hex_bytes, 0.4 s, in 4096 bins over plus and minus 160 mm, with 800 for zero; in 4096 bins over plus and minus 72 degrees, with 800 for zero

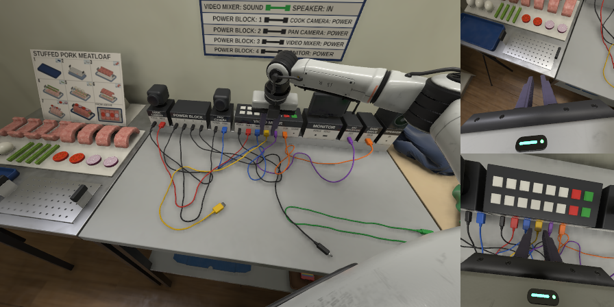R 135 415 533, 3 96 28, 99 0 -13, 28. L -475 338 141, -18 87 47, 93 0 36, 20. Base. Head -22 45. Camera 504, 0 71 71, 100 0 0

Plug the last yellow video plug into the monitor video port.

4E267E6637B98218E2C57800800800800800800D8C800800800800800
